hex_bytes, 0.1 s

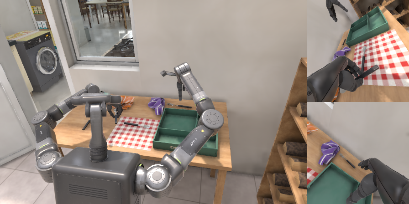R 125 634 1080, 0 100 0, 21 0 98, 96, tips 15 -12 123, 21 106 124, 4 106 125, -13 107 122, -28 104 102. L -281 761 1071, 0 100 0, -98 0 -20, 10, tips 15 -33 124, 22 -57 125, 4 -59 125, -12 -56 121, -28 -55 109. Base. Camera 1605, -3 53 85, 100 6 0

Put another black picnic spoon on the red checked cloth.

7FC8008018008008000008008008008008008008008008008008008008008008008287AB7FA80480572EFFF800800800800800800800800800800800800800800800800800800
